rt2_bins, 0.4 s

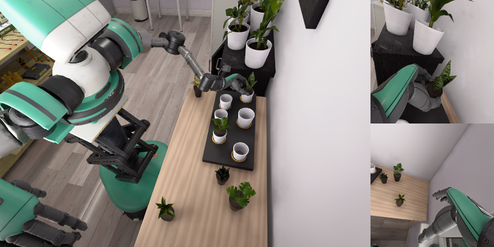R 372 -380 363, 2 14 -99, 99 -15 0, 96, tips 15 -12 123, 21 106 124, 4 106 125, -13 107 122, -28 104 102. L 603 370 90, 85 7 -52, 8 -100 0, 27, tips 15 -17 124, 15 -75 126, 6 -44 65, -10 -42 58, -21 -40 53. Camera 645 -356 723, -30 54 -79, 91 40 -7

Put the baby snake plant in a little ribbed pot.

0 128 128 128 128 128 128 0 128 128 128 128 128 128 128 128 128 128 128 128 128 128 128 127 128 129 128 128 128 172 127 137 129 127 119 129 128 128 128 128 128 128 128 128 128
